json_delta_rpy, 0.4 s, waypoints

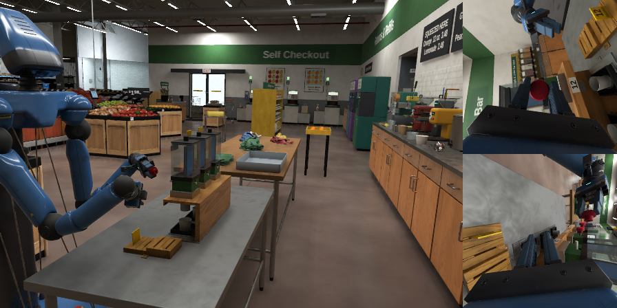R 503 42 195, -23 84 -49, -11 48 87, 18. L 453 225 267, 74 -67 -6, 20 30 -93, 37. Base. Camera 1215 -1154 634, -27 95 -18, 96 27 3

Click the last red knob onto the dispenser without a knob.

{"right": {"position": {"x": -5.1, "y": -13.3, "z": -21.1}, "rotation": {"roll": 0.2, "pitch": -15.2, "yaw": 7.5}}, "left": {"position": {"x": 34.9, "y": 23.6, "z": -1.9}, "rotation": {"roll": -10.5, "pitch": 6.4, "yaw": 11.5}, "grip": 0.00}, "base": {"forward": -0.1, "left": -0.1, "turn_left": 0.0}}
